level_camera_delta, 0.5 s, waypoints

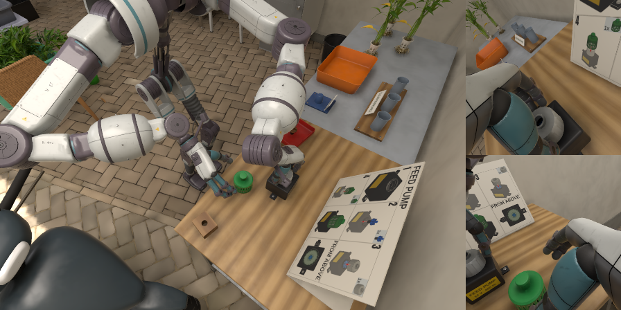R -33 733 415, 67 74 5, 7 0 -100, 107, tips 22 -6 153, 29 121 154, 6 122 154. L 163 723 412, -1 100 0, -79 0 -62, 66, tips 22 -15 153, 30 -101 155, 6 -101 155. Base. Camera 1674, -3 82 57, 100 3 0

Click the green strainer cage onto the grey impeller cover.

R538545504499500500477t500512500i500488500m500490500 L500502500500500500485t500497500i500510500m500512500 B500500500
